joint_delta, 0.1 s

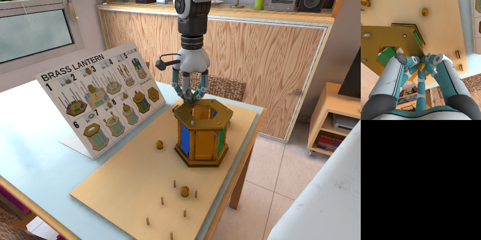R joints 6 27 110 0 43 56, 558 -55 182, 0 0 -100, 47 -88 0, 18, tips 0 -17 146, 16 -7 146, 11 13 146, -8 14 146, -16 -4 147. Torso joints 693. Camera 146 330 488, 63 -52 -58, -64 -77 -1

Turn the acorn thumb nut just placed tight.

R499498504499494777485t500506497i491506495m491492495r504489495l512501494
